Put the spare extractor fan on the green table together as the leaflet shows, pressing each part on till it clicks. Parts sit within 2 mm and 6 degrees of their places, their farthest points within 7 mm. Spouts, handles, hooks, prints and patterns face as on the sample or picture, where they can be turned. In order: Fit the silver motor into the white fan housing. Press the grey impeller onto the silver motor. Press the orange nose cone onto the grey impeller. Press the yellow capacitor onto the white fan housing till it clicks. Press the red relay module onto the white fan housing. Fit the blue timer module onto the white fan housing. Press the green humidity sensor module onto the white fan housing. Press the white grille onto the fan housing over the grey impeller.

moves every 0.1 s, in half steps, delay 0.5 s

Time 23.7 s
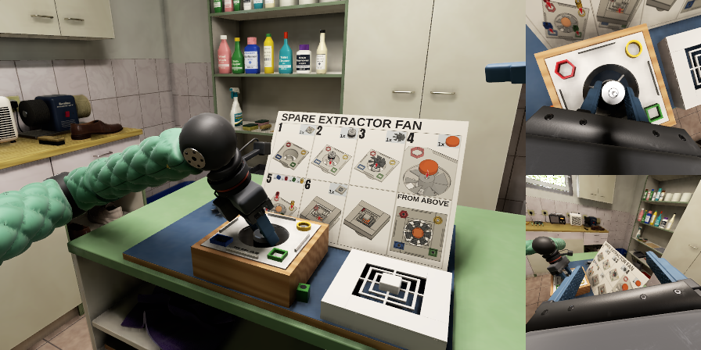C518 R578497368446507584576463553110e613606269 L499576394539589524553500415040e377572441

L499508498
L496508499
L496508499
L499510498
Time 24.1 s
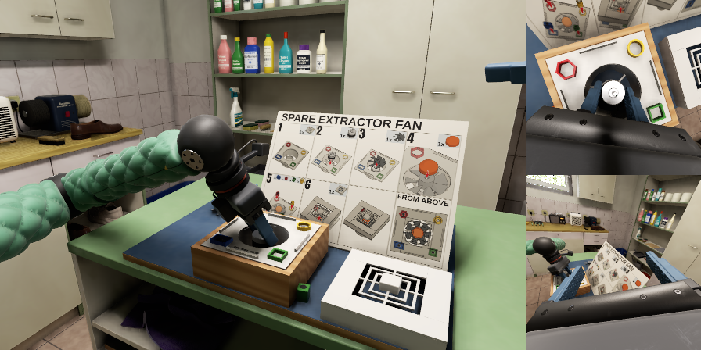C518 R578497368446507584576463553110e613606269 L498577394540588524552500414040e376572440

L499508498
L498506499
L498502499
hold
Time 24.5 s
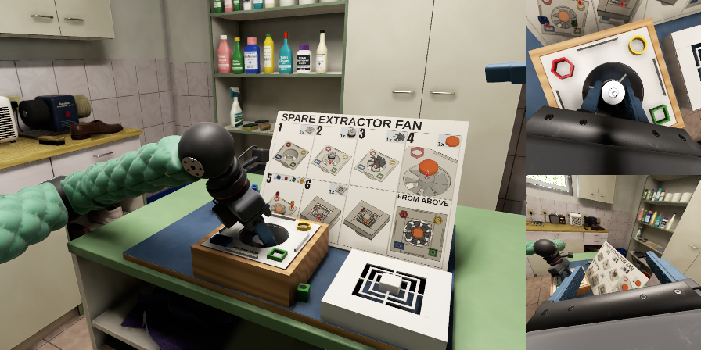C518 R578497368446507584576463553110e613606269 L498579394540588524552500415040e375574440

hold
L498506499499500502500
L500512500
L500520500497500503500
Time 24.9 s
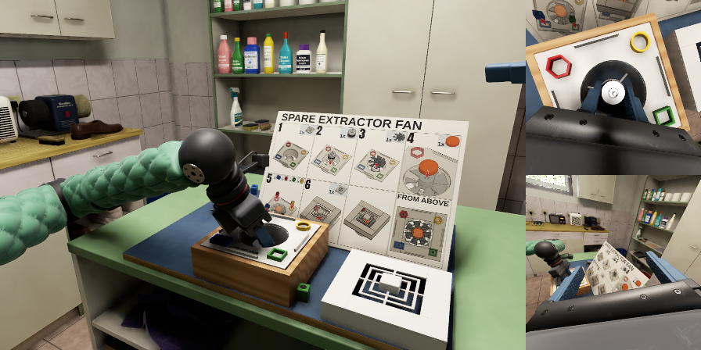C518 R578497368446507584576463553110e613606269 L498581394540588524552500415040e374575440

L500528500496500505500
L500534500
L502540501496502505500
hold
L500534500496500505500
hold
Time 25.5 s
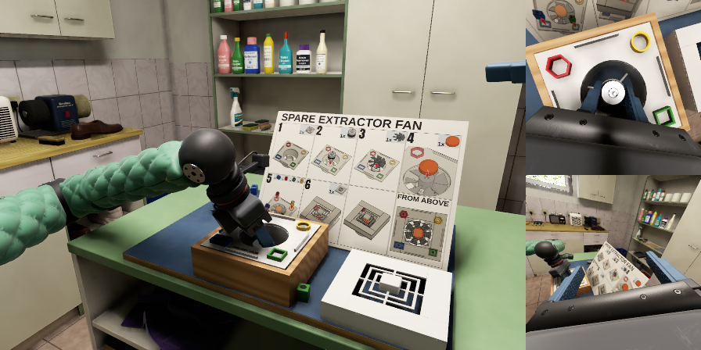C518 R578497368446507584576463553110e612606268 L498581394540588524552500415040e374575439

hold
hold
L500526500497500503500
L500516500499500502500
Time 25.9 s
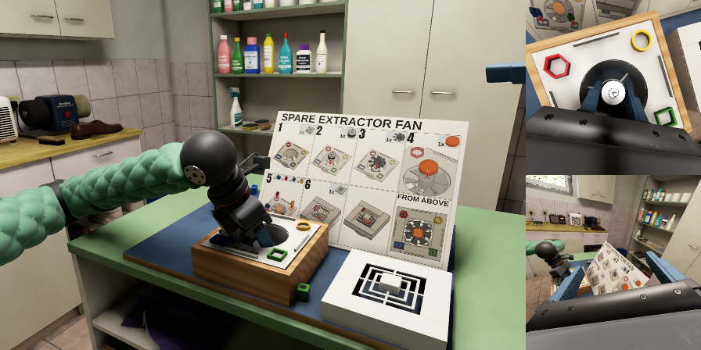C518 R578497368446507584576463553110e612606269 L498582394539589524552500415040e374576439

L498506499500500500500
L498496499501500498500
L498492499
L497488497
L497488497
Le498496499
hold
